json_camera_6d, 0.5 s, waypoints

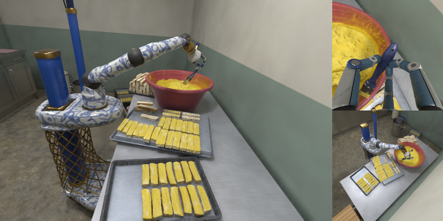R 246 -319 1166, 53 43 73, 50 53 -68, 16, tips 0 -26 147, 7 8 142, -7 9 142. Base. Camera 1489, 7 -88 -47
{"arm": {"position": [0.246, -0.319, 1.166], "rotation": [0.678, -0.732, -0.068, 0.505, 0.531, -0.681], "gripper": 0.016, "thumb": [0.000, -0.026, 0.147], "index": [0.007, 0.008, 0.142], "middle": [-0.007, 0.009, 0.142]}, "base": [0.000, 0.000, 0.000]}

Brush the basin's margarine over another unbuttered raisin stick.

{"arm": {"position": [0.250, -0.216, 1.080], "rotation": [0.700, -0.687, -0.196, 0.326, 0.551, -0.768], "gripper": 0.001, "thumb": [0.000, 0.010, 0.125], "index": [0.007, -0.013, 0.135], "middle": [-0.007, -0.013, 0.135]}, "base": [0.000, 0.000, 0.000]}
